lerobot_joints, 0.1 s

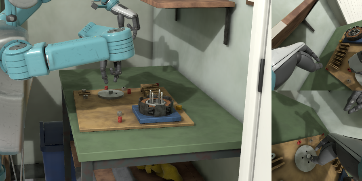R joints 118 24 -93 119 63 -81 85, 515 -20 78, 0 0 -100, 97 23 0, 14, tips 15 26 124, 15 68 126, 6 43 74. L joints 147 25 -113 89 -70 42 -159, 622 26 236, 13 -12 -98, -74 65 -18, 1, tips 16 -35 124, 16 -59 125, 7 -43 74. Torso joints 138. Base. Camera -154 -1614 561, 42 86 -29, 90 -44 1
{"right_j1.pos": 118.5, "right_j2.pos": 24.2, "right_j3.pos": -93.5, "right_j4.pos": 118.9, "right_j5.pos": 62.6, "right_j6.pos": -81.2, "right_j7.pos": 84.9, "right_grip.pos": 15, "right_thumb_x.pos": 15.2, "right_thumb_y.pos": 26.2, "right_thumb_z.pos": 124.4, "right_index_x.pos": 15.0, "right_index_y.pos": 67.9, "right_index_z.pos": 125.9, "right_middle_x.pos": 5.9, "right_middle_y.pos": 43.2, "right_middle_z.pos": 74.2, "left_j1.pos": 146.9, "left_j2.pos": 25.3, "left_j3.pos": -113.2, "left_j4.pos": 89.1, "left_j5.pos": -70.2, "left_j6.pos": 42.2, "left_j7.pos": -158.7, "left_grip.pos": 1, "left_thumb_x.pos": 15.7, "left_thumb_y.pos": -35.0, "left_thumb_z.pos": 124.2, "left_index_x.pos": 15.7, "left_index_y.pos": -58.6, "left_index_z.pos": 125.4, "left_middle_x.pos": 6.5, "left_middle_y.pos": -43.1, "left_middle_z.pos": 74.5, "t1.pos": 138.0, "forward.pos": 0.0, "left.pos": 0.0, "turn_left.pos": 0.0}

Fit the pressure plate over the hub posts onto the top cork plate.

{"right_j1.pos": 118.5, "right_j2.pos": 24.3, "right_j3.pos": -93.4, "right_j4.pos": 118.9, "right_j5.pos": 62.6, "right_j6.pos": -81.2, "right_j7.pos": 84.9, "right_grip.pos": 15, "right_thumb_x.pos": 15.4, "right_thumb_y.pos": 26.2, "right_thumb_z.pos": 123.7, "right_index_x.pos": 14.9, "right_index_y.pos": 66.9, "right_index_z.pos": 125.2, "right_middle_x.pos": 5.8, "right_middle_y.pos": 43.0, "right_middle_z.pos": 73.5, "left_j1.pos": 146.8, "left_j2.pos": 25.2, "left_j3.pos": -113.0, "left_j4.pos": 89.0, "left_j5.pos": -70.1, "left_j6.pos": 42.3, "left_j7.pos": -158.9, "left_grip.pos": 1, "left_thumb_x.pos": 15.6, "left_thumb_y.pos": -34.4, "left_thumb_z.pos": 124.3, "left_index_x.pos": 15.6, "left_index_y.pos": -58.7, "left_index_z.pos": 125.4, "left_middle_x.pos": 6.8, "left_middle_y.pos": -43.3, "left_middle_z.pos": 74.0, "t1.pos": 138.0, "forward.pos": -0.2, "left.pos": 0.0, "turn_left.pos": 0.0}
